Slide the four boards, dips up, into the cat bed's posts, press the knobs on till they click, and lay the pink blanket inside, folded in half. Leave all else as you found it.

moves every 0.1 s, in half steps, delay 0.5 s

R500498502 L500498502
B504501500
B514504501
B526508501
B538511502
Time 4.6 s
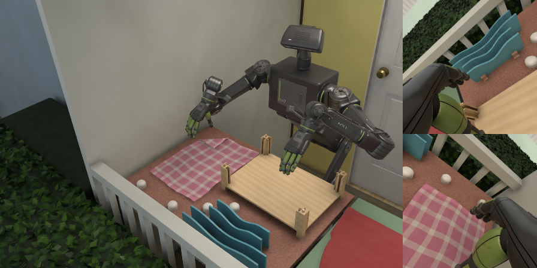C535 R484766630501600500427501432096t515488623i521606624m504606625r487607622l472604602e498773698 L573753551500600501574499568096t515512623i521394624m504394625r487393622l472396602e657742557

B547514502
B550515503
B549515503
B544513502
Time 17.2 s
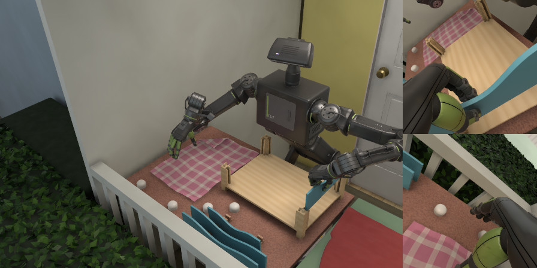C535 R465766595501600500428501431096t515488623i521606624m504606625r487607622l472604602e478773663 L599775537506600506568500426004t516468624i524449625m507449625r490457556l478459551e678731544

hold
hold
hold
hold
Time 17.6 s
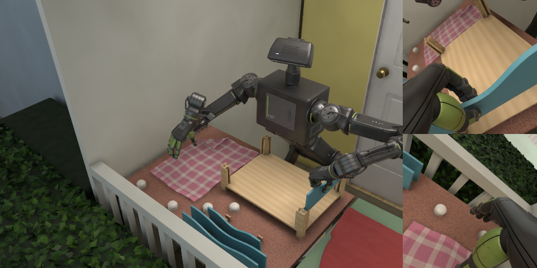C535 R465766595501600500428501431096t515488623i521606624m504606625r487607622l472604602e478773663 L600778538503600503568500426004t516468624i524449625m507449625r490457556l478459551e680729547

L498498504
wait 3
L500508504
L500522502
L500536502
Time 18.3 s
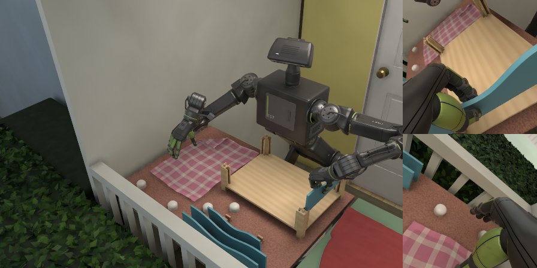C535 R465766595501600500428501431096t515488623i521606624m504606625r487607622l472604602e478773663 L600778538503600503568500426004t516468624i524449625m507449625r490457556l478459551e680729546

L498544502
L500548504500502500500
L500550504
L500540502
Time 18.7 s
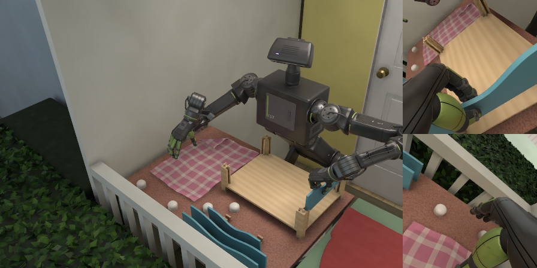C535 R465766595501600500428501431096t515488623i521606624m504606625r487607622l472604602e478773663 L600781538503600503568500426004t516468624i524449625m507449625r490457556l478459551e680729546

L500528502498500500500
L500522504
L500518504
L500508504
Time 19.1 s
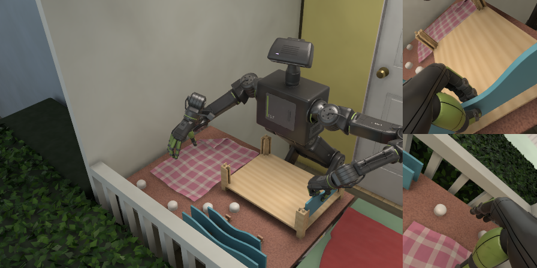C535 R465766595501600500428501431096t515488623i521606624m504606625r487607622l472604602e478773663 L600792538504600504567500426004t516468624i524449625m507449625r490457556l478459551e679730545

L500502502
hold
L500502502
Lt500489497i498505498m499505498
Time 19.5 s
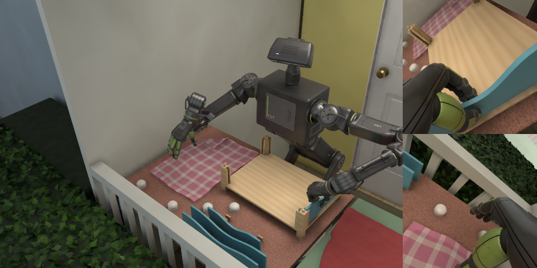C535 R465766595501600500428501431096t515488623i521606624m504606625r487607622l472604602e478773663 L600797538503600503567500426004t516468624i524449625m507449625r490457556l478459551e678731545

L500500502t500496499i499502499m500502499
L500498502t500501500i500499500m500499500
L500494502t500503500i501497500m500497500
L500484502t500505500i501495500m500495500
L500460502t500516499i501480500m500478500r500502503l501501504
L500436502t500511500i500481501m500480501r500503504l500501503
L498412502t499505500r500501505l501502506
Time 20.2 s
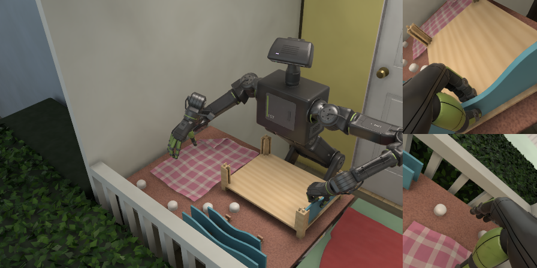C535 R465766595501600500428501431096t515488623i521606624m504606625r487607622l472604602e478774663 L600797538503600503567500426005t516469625i523449625m506449625r490457556l478459551e678731545

L492394499r500501503l500501503
L475396490500496500500l500500503
L457414483502492500500t500499500r500500502l500500502
L450446480502480500500r500500502
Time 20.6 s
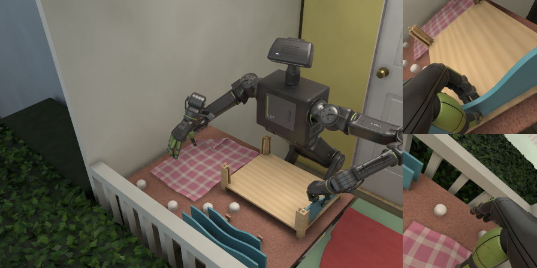C535 R465766595501600501428501431096t515488623i521606624m504606625r487607622l472604602e478773663 L600794538503600503567500426019t516475625i524441625m507441625r490458557l478459552e678730545

L450474480500468500500r500500502l501500502
L442488478498462500500r500500502e470520474
L432494473498460500500r500500502l501500501e455524469
L421496468498460500500r500500502
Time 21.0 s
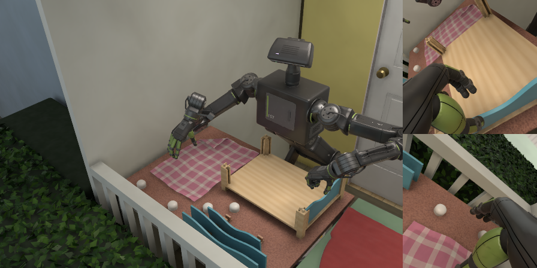C535 R465766595501600500428501431096t515488623i521606624m504606625r487607622l472604602e478773663 L596771536503600502568500427039t515480625i524427625m506427625r490460562l478460557e675734542

L417500466500460500500
L417498466498460502500
L419498466498460502500
L419498466498460500500
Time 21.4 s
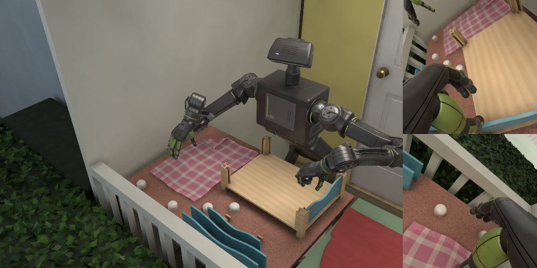C535 R465766595501600501428501431096t515488623i521606624m504606625r487607622l472604602e478773663 L586766532503600503581499442038t515480625i524427625m506427625r490460564l479461559e670738537

L419498466498460500500
L419498466498462500500
L419498466498462500500
L419500464496460500500e425498486
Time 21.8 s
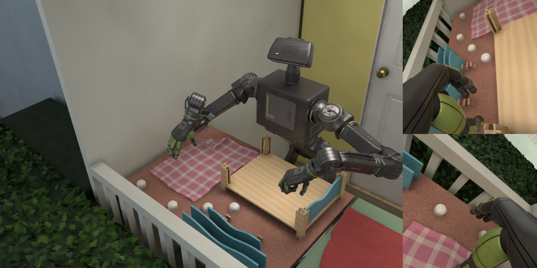C535 R465766595501600501428501431096t515488623i521606624m504606625r487607622l472604602e478773663 L567766523502600504596499472038t515480625i524427625m506427625r490460566l479461559e653746529

L419500464496460500500e427494490
L421500466498460500500
L419500466498460500500
L419500466496460500500
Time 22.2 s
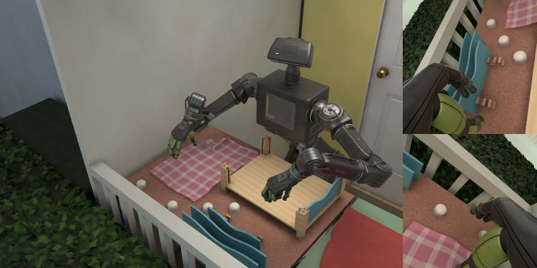C535 R465766595501600500428501431096t515488623i521606624m504606625r487607622l472604602e478773663 L549766515501600504600498500038t515480625i524427625m506427625r490460566l479461559e637749524

L421500466496460500500
L429502469498460500500
L440506473498462500500
L450512478496464500500
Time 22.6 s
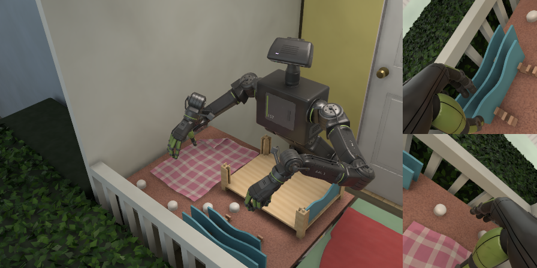C535 R465766595501600500428501431096t515488623i521606624m504606625r487607622l472604602e478773663 L532766507501600504595498530038t515480625i524427625m506427625r490460566l479461559e621747522

L458524481496468500500
L458554481498480500500
L459582483
L473600490e481538514
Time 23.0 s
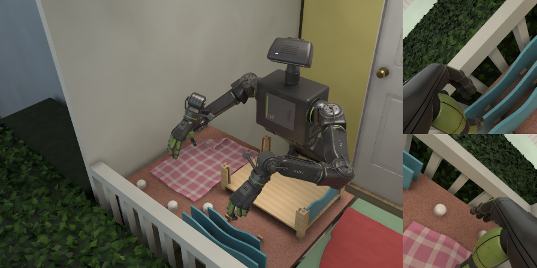C535 R465766595501600500428501431096t515488623i521606624m504606625r487607622l472604602e478773663 L515767499500600503583498556038t515480625i524427625m506427625r490460566l479461559e604745524

L492598497e499540508
L502578500
L504550502
L502526504
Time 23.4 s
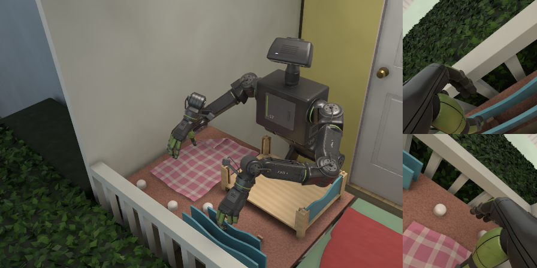C535 R465766595501600500428501431096t515488623i521606624m504606625r487607622l472604602e478773663 L505775495500600502571499571038t515480625i524427625m506427625r490460566l479461559e594748528

hold
hold
L502498502
hold
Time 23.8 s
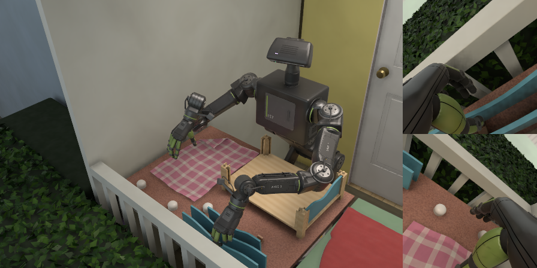C535 R465766595501600500428501431096t515488623i521606624m504606625r487607622l472604602e478773663 L502794494500600502571499571038t515480625i524427625m506427625r490460566l479461559e594755529

hold
L502498500
L504498500
hold
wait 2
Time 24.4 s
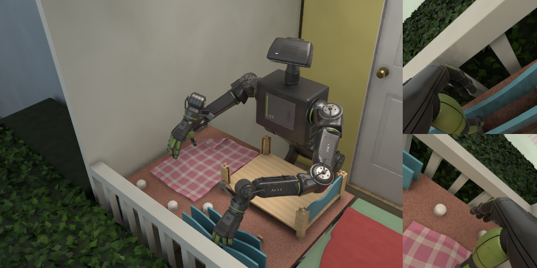C535 R465766595501600500428501431096t515488623i521606624m504606625r487607622l472604602e478773663 L502796494500600502571499571038t515480625i524427625m506427625r490460566l479461559e594756529

L502510498498498500500t500494500i500505500m500505500
L502524496
L502540498498500498500i500505500m500506500
L502544500t500495500i500505500m500506500
L502542502t500496500i500505500m500505500
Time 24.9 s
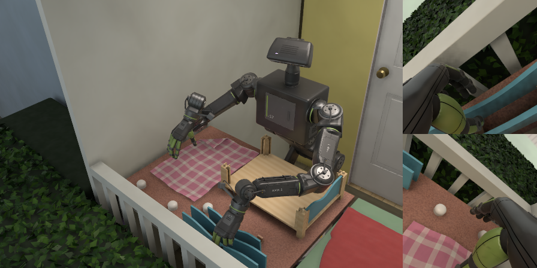C535 R465766595501600500428501431096t515488623i521606624m504606625r487607622l472604602e478773663 L503796494500600502571499571038t515480625i524427625m506427625r490460566l479461559e595756529

L502530502t500495500i500506500m500506500
L502516502t500495500i500506500m500506500
L504512502t500496500i500506500m500506500
Lt500495500i500506500m500506500
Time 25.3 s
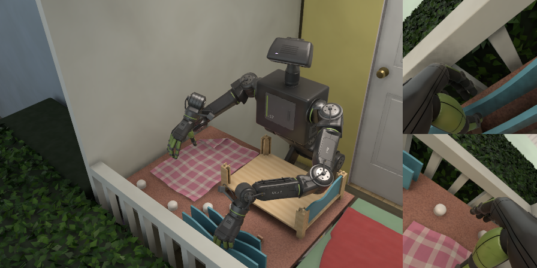C535 R465766595501600500428501431096t515488623i521606624m504606625r487607622l472604602e478773663 L503803493500600500570499571027t515474625i524433625m506432626r490460566l479461559e594760530

Lt500495500i500506500m500506500
Lt500495500i500506500m500506500
Lt500498499i499502499m500501499
Lt500492497i498504498m500503497r500500501l500500499
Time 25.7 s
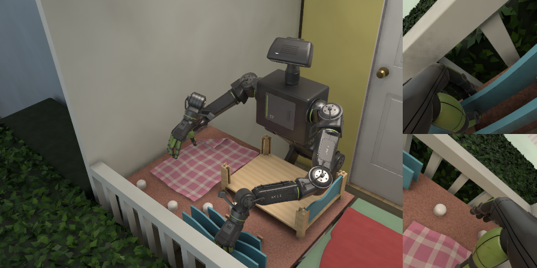C535 R465765595501600500428501431096t515488623i521606624m504606625r487607622l472604602e478773663 L503807493500600499570500571014t515468625i524440626m506440626r490460564l479461559e594761531

Lt501486495i498506497m499506496r500500498l500500497
Lt501483494i498508497m499508496r500500497
Lm499507497l501500497
Li499506497r500500497
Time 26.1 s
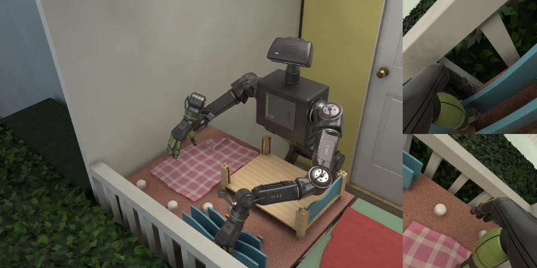C535 R465766595501600500428501431096t515488623i521606624m504606625r487607622l472604602e478773663 L503807492500600499570500571006t515465625i525445626m507445627r490460564l479461559e594761531

Ll501499498
Lr499499497l500500498
Ll500500498
L504504502
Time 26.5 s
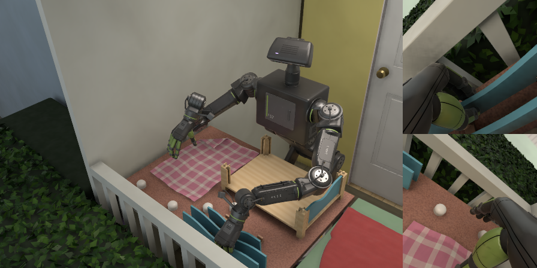C535 R465766595501600500428501431096t515488623i521606624m504606625r487607622l472604602e478773663 L503807493500600500571500571004t515465624i523446625m506446625r490459561l479461557e594761531

L504488502r500499498l500499498
L504468502
L502432500t502487496i498506499m500505498r500499499
L502404502t502488496i499505499r500499499l500499499e497456488
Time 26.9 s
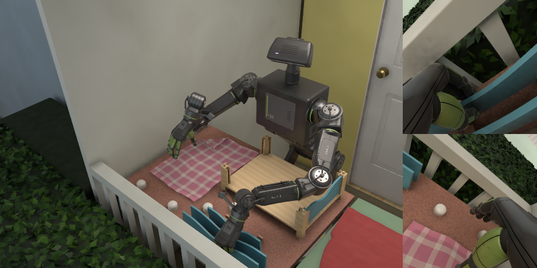C535 R465766595501600500428501431096t515488623i521606624m504606625r487607622l472604602e478773663 L503807493500600500571500571004t515464624i524446625m506446625r490459559l479460554e594761531

L500388502e493448490
L502386502t501486495i499506497e489446493
L504386506t501485495i498507497m500505497e494444494
L513390515t501484494i498508497m500506497
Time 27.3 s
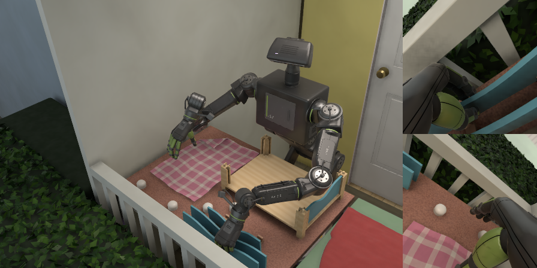C535 R465766595501600500428501431096t515488623i521606624m504606625r487607622l472604602e478773663 L503805493501600500570499571004t515464624i524446625m506446625r490458556l478459552e594760530

L533408538502500502500
L555434558
L568464573502502502500
L573484581504502504500
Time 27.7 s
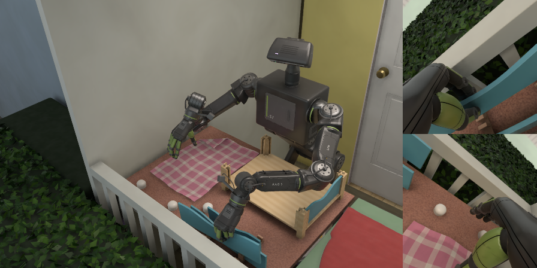C535 R465766595501600500428501431096t515488623i521606624m504606625r487607622l472604602e478773663 L503781493500600500571500571004t516464624i524445625m506446625r490457555l478458551e593747528

L575498584
L575498584504500502500e561510491
L575500584504502502500e562506493
L575498584504502502500e558504495
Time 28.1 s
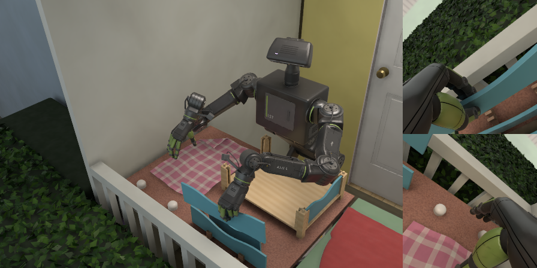C535 R465766595501600500428501431096t515488623i521606624m504606625r487607622l472604602e478773663 L511764502499600500571500571004t516464624i524445625m507446625r490457555l478458551e603744524

L575500584504502502500
L575498586506500502500
L573500583
L564504573504502500500
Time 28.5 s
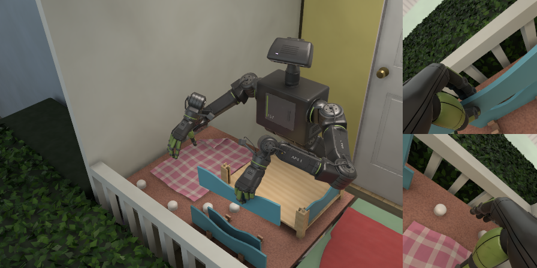C535 R465766595501600500428501431096t515488623i521606624m504606625r487607622l472604602e478773663 L527763519497600502571501570004t516464624i524445625m507446625r490457555l478458551e617746522

L542516547
L518526523
L505520508502500500500
L500506504
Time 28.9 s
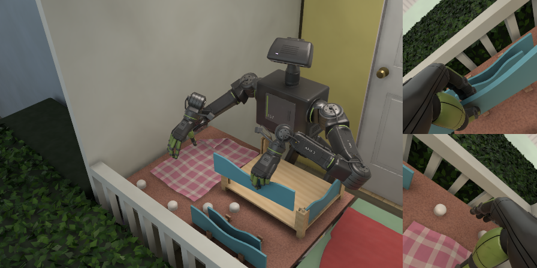C535 R465766595501600500428501431096t515488623i521606624m504606625r487607622l472604602e478773663 L543763537496600504571501570004t516464624i524445625m507446625r490457555l478458551e627747522

hold
hold
hold
hold
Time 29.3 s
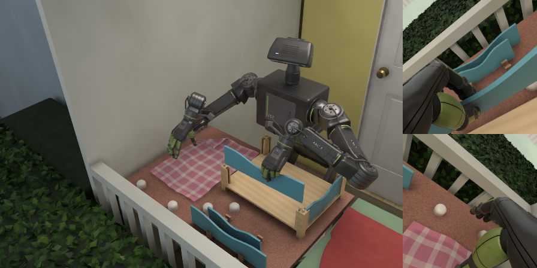C535 R465766595501600500428501431096t515488623i521606624m504606625r487607622l472604602e478773663 L551767545496600505572500569004t516464624i524445625m507446625r490457555l478458551e631749523

L500498502
hold
hold
L498506502504504504500
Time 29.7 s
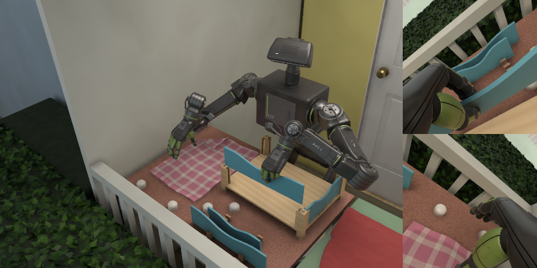C535 R465766595501600500428501431096t515488623i521606624m504606625r487607622l472604602e478773663 L551768545496600505572500569004t516464624i524445625m507446625r490457555l478458551e631749523

L498516502509508507500
L500518502506506506500
L502514502
L502514502
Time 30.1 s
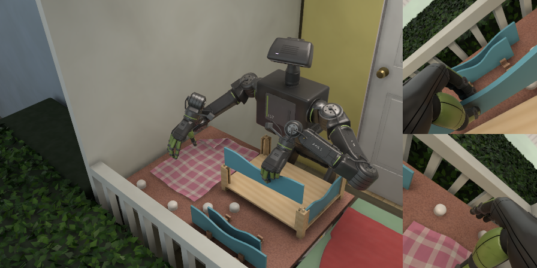C535 R465766595501600500428501431096t515488623i521606624m504606625r487607622l472604602e478773663 L550768545496600505572500569004t516464624i524445625m507446625r490457555l478458551e631749523

L502514502
L502512500
L504510500
L504508500498500500500
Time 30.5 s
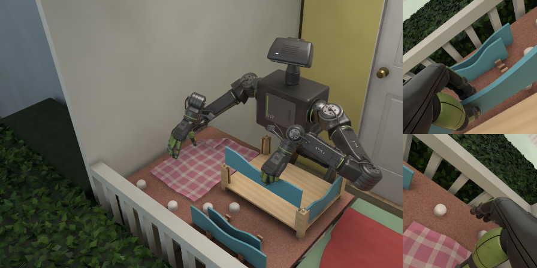C535 R465766595501600500428501431096t515488623i521606624m504606625r487607622l472604602e478773663 L550772546493599509575499566004t516464624i524445625m507446625r490457555l478458551e635751524

L502506500498500498500m499505498
L500508502498500496500
L498512504496500496500
L498514504
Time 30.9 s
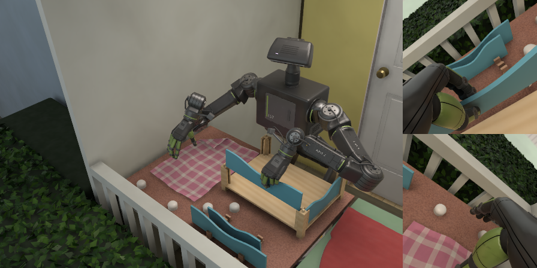C535 R465766595501600500428501431096t515488623i521606624m504606625r487607622l472604602e478773663 L550775545493599509575499566004t516464624i524445625m507446625r490457555l478458551e637752525

L500514504
hold
hold
L500498502
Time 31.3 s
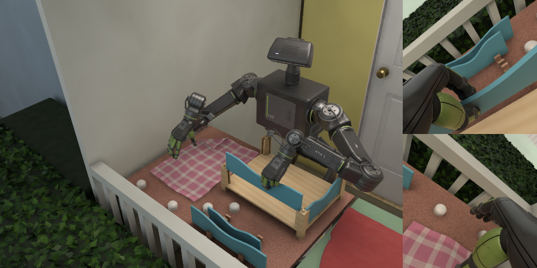C535 R465766595501600500428501431096t515488623i521606624m504606625r487607622l472604602e478773663 L550777545495600507575499566004t516464624i524445625m506446625r490457555l478458551e636753525

hold
L500500502
L502508502500502500500
L502522502
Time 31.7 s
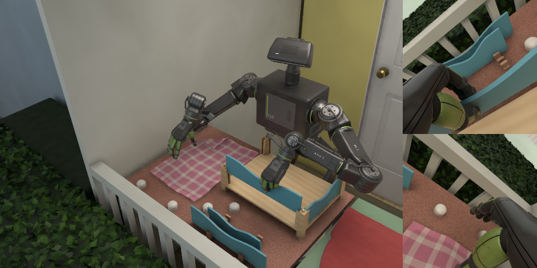C535 R465766595501600500428501431096t515488623i521606624m504606625r487607622l472604602e478773663 L550780545495600506575499566004t516464624i524445625m506446625r490457555l478458551e636754525

L502534502
L502544502
L502548502e511514509
L500548502e511512507
L500540502
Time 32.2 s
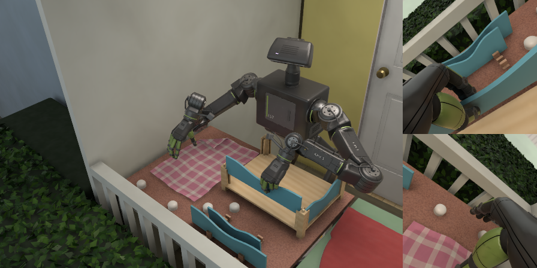C535 R465766595501600500428501431096t515488623i521606624m504606625r487607622l472604602e478773663 L550782545495600507575499566004t516464624i524445625m506446625r490457555l478458551e638755525

L502530502
L502522502
L502518502
L500510502
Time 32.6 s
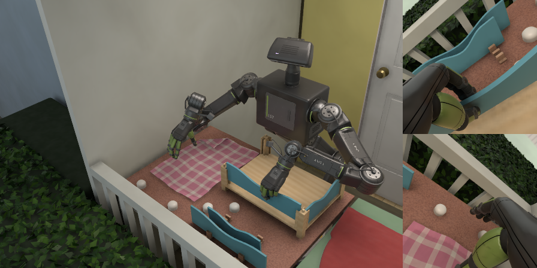C535 R465766595501600500428501431096t515488623i521606624m504606625r487607622l472604602e478773663 L550793546495600507575499566004t516464624i524445625m506446625r490457555l478458551e640759527

hold
L502504502500500498500
hold
hold
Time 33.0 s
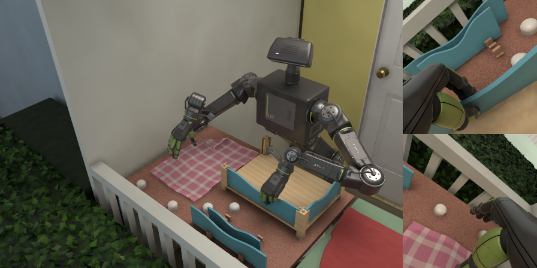C535 R465766595501600500428501431096t515488623i521606624m504606625r487607622l472604602e478773663 L550798546495600507575500566004t516464624i524446625m506446625r490457555l478458551e642761528

Lt500488496i499505498m500503499
L502500502t500496499i500502500m500501500
L500496502t500501500i500499500m500499500
L500488502t500503500i500497500m500497500
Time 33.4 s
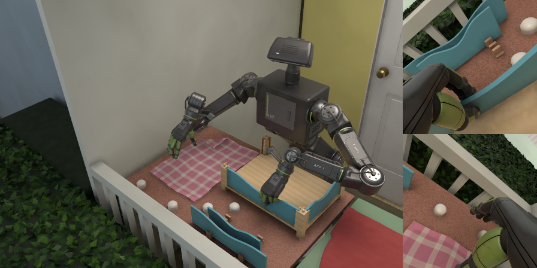C535 R465766595501600500428501431096t515488623i521606624m504606625r487607622l472604602e478773663 L550798546495600506575499566004t516464624i524446625m506446625r490457555l478458551e641761528

L500464502t500505500i500495500m500495500
L500438502t500517500i499481500m500482500r500500503l501502502
L500414502t500514500i500484500r500501504l501503503
L498396498500500500500t500508500r500502507l500502505
L485396485r500501503
L469406468r500500502l500500502e455460485
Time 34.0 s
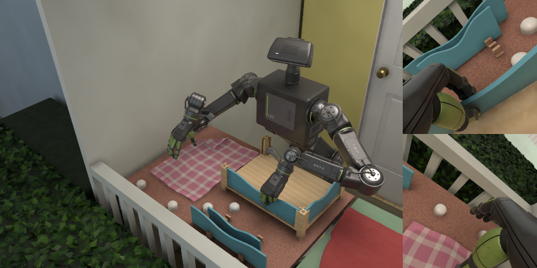C535 R465766595501600500428501431096t515488623i521606624m504606625r487607622l472604602e478773663 L550797546496600507575499566009t515467624i524443626m506444625r490457555l478458551e640760527

L450436446498498498500r500500502l501500502
L436466429496496496500
L427486419496494496500
L427496417r500500502l500500502
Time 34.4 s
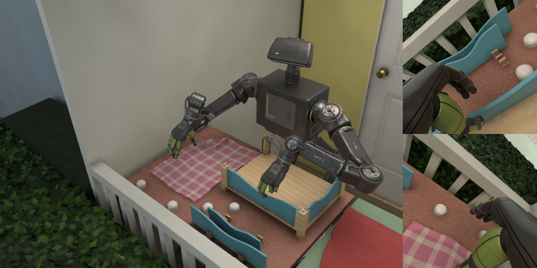C535 R465766595501600500428501431096t515488623i521606624m504606625r487607622l472604602e478773663 L550778545495600506575499566039t515481624i524427626m506427625r490459561l478461555e634753524

L427500417496496498500
L427502417494496498500r500500502
L427514419494494498500r500501501
L432532425494494498500r500501501e443500511
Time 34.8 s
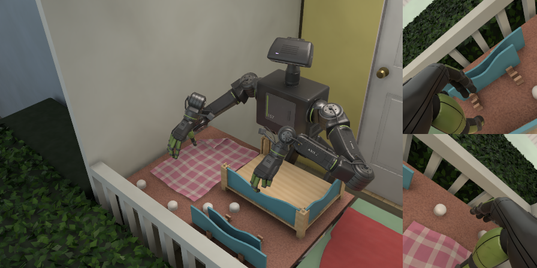C535 R465766595501600500428501431096t515488623i521606624m504606625r487607622l472604602e478773663 L538766532498600505574499567039t515480624i524427626m506427625r490459563l479461558e622749522

L447560440e461514511
L465586457e477530510
L482602477498500500500
L497598492
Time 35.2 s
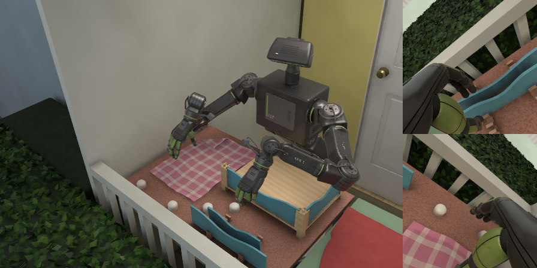C535 R465766595501600500428501431096t515488623i521606624m504606625r487607622l472604602e478773663 L522767514500600503572498569039t515480624i524426626m506427625r490459565l479461559e609748523

L502578500
L502552502
L502526504
hold
